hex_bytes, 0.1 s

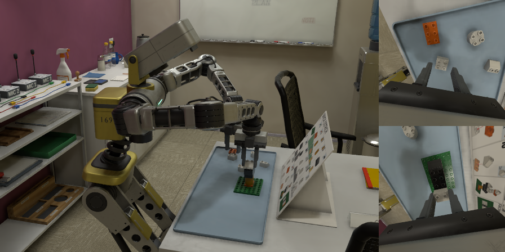R 224 627 1395, 0 100 0, 96 0 -27, 31. L 195 688 1683, 0 100 0, 79 0 -61, 46. Base. Camera 742, 0 33 94, 100 -1 0

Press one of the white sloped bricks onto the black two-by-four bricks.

800801806800800800FFB80080080080080080093D800800800
